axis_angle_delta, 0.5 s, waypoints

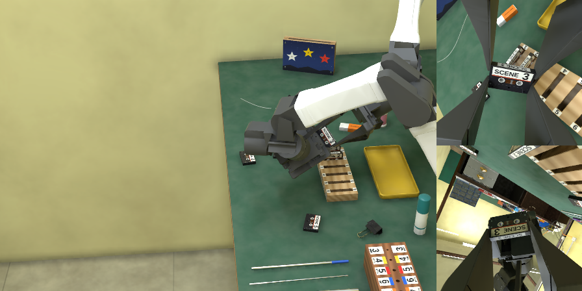R 312 33 115, 89 24 -39, -44 69 -58, 49. L 337 43 107, -30 -72 -63, -44 69 -58, 49. Camera 590 1396 1079, -1 -81 -58, -100 4 -4

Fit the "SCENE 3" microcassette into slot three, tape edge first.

right position: 0.0 0.0 0.0; gripper: 4.5
left position: 0.0 0.0 0.0; rotation: -0.80 -0.47 0.38 0.4; gripper: 6.8
